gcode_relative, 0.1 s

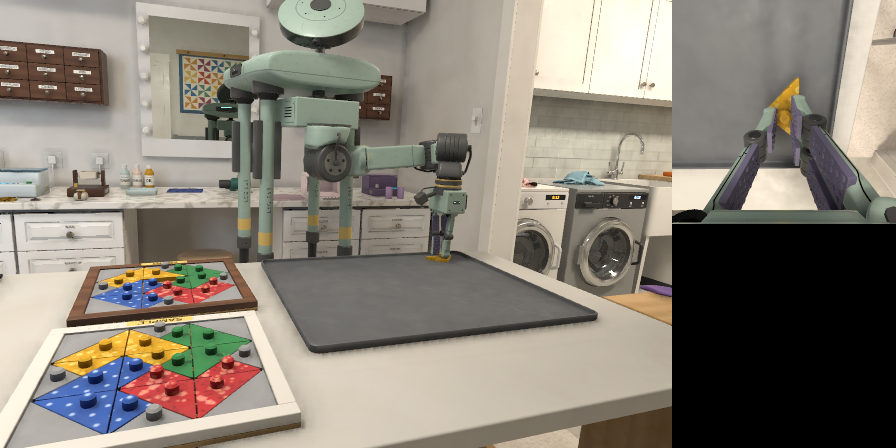R 567 154 36, 0 0 -100, -98 19 0, 14. Base. Camera 1373 -589 293, -86 47 -19, 47 88 4

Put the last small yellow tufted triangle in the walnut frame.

G91 G1 X0.0 Y0.0 Z0.0 A0.0 B0.0 C0.0 S0.0
